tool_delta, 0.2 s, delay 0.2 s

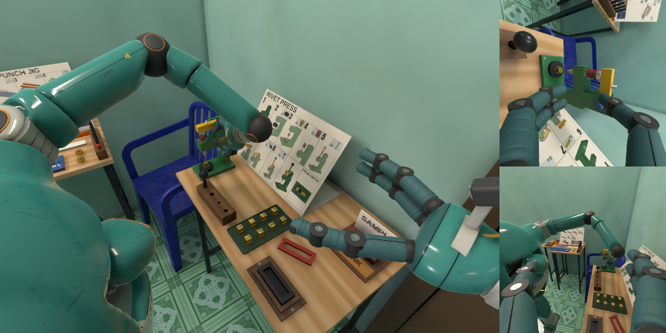R 110 217 218, -71 7 70, 70 -3 71, 126, tips 0 -75 146, 12 74 147, -12 74 147. L -98 469 716, -52 56 65, -29 -83 48, 47, tips 0 32 145, 12 -32 147, -12 -32 146. Base. Camera 670, 0 63 77, 100 0 0

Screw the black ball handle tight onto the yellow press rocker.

R500500500 L515494499521505436499t500500500i500500500m500500500 B500500500
